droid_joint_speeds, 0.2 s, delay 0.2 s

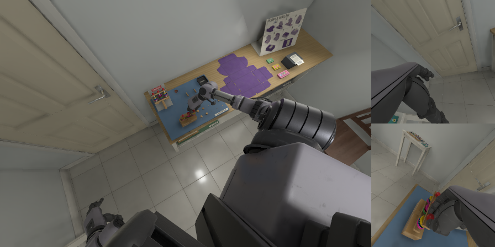R joints -12 36 86 72 -59 -72, 337 -411 983, -1 0 -100, 57 82 -1, 10, tips 15 34 124, 22 60 125, 5 58 124, -12 41 58, -27 38 54. L joints -14 6 128 4 -77 4, 390 290 1165, 0 0 -100, -100 0 0, 96, tips 15 12 123, 26 -105 124, 5 -106 125, -16 -106 122, -40 -102 103. Torso joints 776. Base. Camera 187 -45 1861, 16 -27 -95, -86 -51 0

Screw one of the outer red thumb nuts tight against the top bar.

[-0.23, -0.53, 0.18, -2.14, 0.51, 2.71, 1.00, 0.000, 0.000, 0.000, 0.000, 0.000, 0.000, 0.000, 0.000, 0.000, 0.000, 0.000, 0.000, 0.000, 0.000, 0.000, 0.00, 0.00, 0.00, 0.00, 0.00, 0.00, 0.00, 0.000, 0.000, 0.000, 0.000, 0.000, 0.000, 0.000, 0.000, 0.000, 0.000, 0.000, 0.000, 0.000, 0.000, 0.000, 0.000, 0.000, 0.000, 0.00]
